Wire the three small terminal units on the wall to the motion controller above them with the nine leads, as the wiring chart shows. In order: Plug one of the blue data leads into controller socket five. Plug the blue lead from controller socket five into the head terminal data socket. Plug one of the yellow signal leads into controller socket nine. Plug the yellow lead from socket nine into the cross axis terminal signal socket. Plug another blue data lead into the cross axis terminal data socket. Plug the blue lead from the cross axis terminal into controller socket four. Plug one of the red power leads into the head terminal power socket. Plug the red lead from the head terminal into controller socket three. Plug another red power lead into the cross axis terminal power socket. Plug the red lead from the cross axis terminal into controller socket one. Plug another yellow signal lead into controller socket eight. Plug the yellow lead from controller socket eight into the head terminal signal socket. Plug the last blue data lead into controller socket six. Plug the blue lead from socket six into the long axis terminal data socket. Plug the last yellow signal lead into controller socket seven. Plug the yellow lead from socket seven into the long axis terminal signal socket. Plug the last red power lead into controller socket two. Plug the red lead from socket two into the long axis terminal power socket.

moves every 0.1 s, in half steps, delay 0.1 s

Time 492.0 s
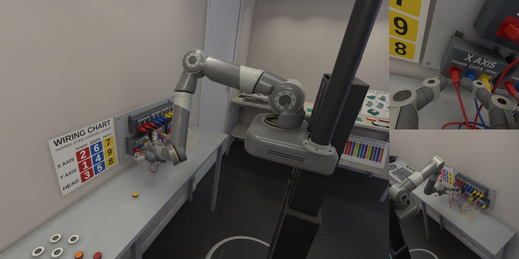C524 R438639485429536560551468580021t500476677i530624657m500520678r470623659e503524480

R519478433481500509500
R519478431482498503500t500500499
R519478426484494497500t500499500r500503497
R520478422484492491500t500498500m500502500
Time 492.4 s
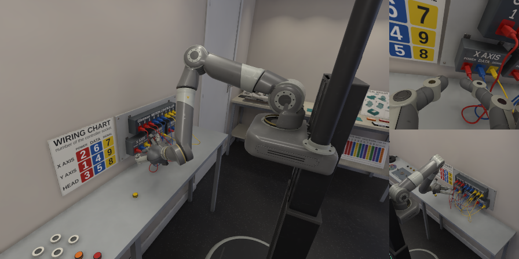C524 R443634471426540554552483584019t500478676i530624657m500520678r470623659e504520480

R521472421482492484500
R523466419481490481500t500496500m500504500e522438496
R527460420482490478500t500495500m500505500e529434501
R528456425482490476500t500496500m500504500
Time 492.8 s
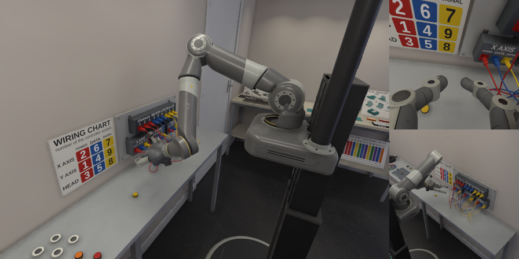C524 R447629452428554543545490589023t500476676i530624657m500522678r470622659e507509477

R524458436482490476500t500494500m500506500
R520466450486492479500t500496500m500503500
R513476466490494484500t500495500m500504500
R507484479493496489500t500497500
